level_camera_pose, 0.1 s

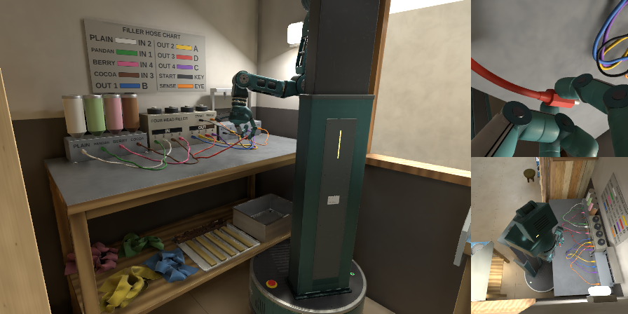R 44 212 1142, 22 89 40, 43 -45 78, 22, tips 0 29 106, 13 7 150, -12 7 150. Base. Camera 298, 0 25 97, 100 -1 0
R511553535522589540543455578022t500500500i500500500m500500500 B500500500

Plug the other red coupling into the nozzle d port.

R515553539523589539544455577007i479487485m521487485
